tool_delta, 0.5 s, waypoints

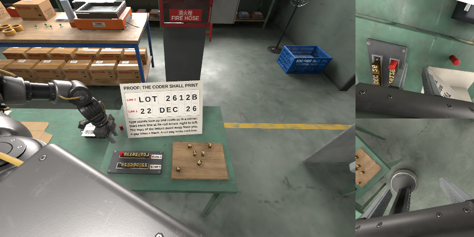R 463 347 119, 0 100 0, 88 0 -47, 110. L -317 662 433, 15 99 -1, 3 1 100, 34. Base. Head 28 50. Camera 743, 0 76 64, 100 0 0

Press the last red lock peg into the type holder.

R501501501 L536618523499482500500 B500500500 E500500
